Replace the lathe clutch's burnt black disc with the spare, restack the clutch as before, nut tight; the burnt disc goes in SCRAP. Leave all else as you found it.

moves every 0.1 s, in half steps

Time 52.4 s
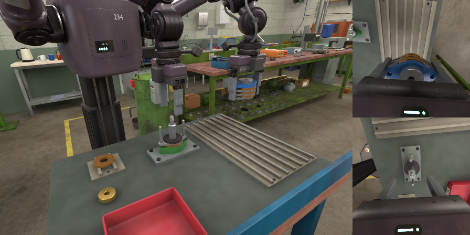C523 R495552380500600500551500414074e428457355 L554551400500600500587500550096e538460471

R496500500 L494490501
R493500500 L491490501
hold
hold
hold
hold
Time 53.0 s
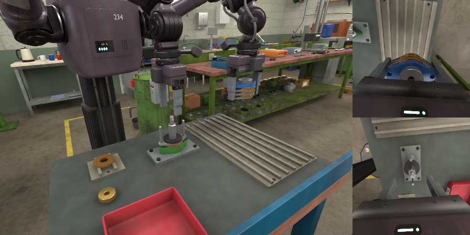C523 R495552379500600500551500414074e428457355 L553550400500600500587500550096e538460471

R498514501499502498496
R500532500
R498558501500500500500
R497578499
R498578501
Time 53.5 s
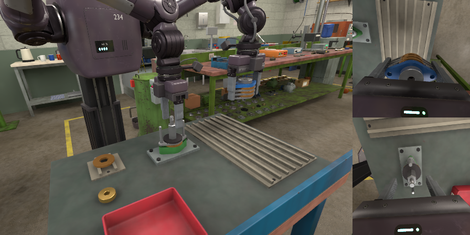C523 R495564379500600500551500414070e432464354 L553550400500600500587500550096e538460471

R497562499
R496540500
R496522500
hold
R496500500
